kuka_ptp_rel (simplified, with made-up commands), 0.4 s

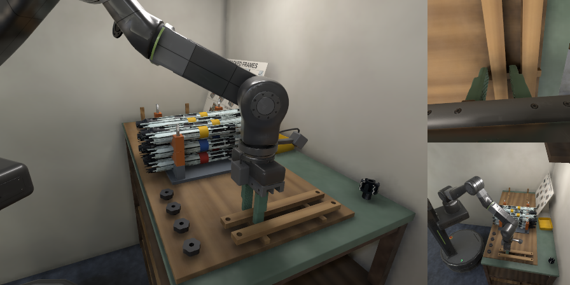R joints 69 69 47 0 63 -24, 250 -663 36, 0 0 -100, -70 -71 0, 32. Torso joints 443. Base. Camera -151 -734 343, 87 34 -37, 37 -93 1

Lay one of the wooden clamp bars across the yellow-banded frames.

PTP_REL {A1 0.00, A2 0.11, A3 -0.28, A4 0.00, A5 0.27, A6 -0.01}
GRIP(0.0)
